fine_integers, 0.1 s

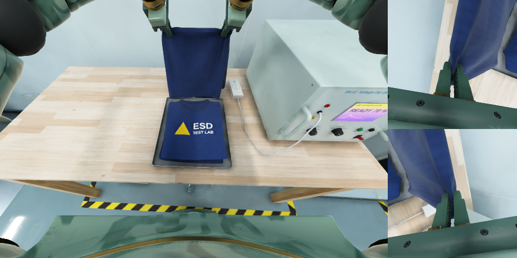R 735 -116 341, 57 12 -81, 82 -2 58, 7. L 738 96 340, 57 -13 -81, -82 2 -58, 7. Base. Head 0 56. Camera 149 0 535, 57 0 -82, 0 -100 0
73485,-11579,34067,18970,19236,7295,678,73809,9617,33986,-18510,19674,-7246,722,0,0,0,11,9689

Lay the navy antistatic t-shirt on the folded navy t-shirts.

72566,-11581,33883,18929,19218,7325,574,72893,9615,33803,-18500,19655,-7263,592,-4,-1,2,6,9689
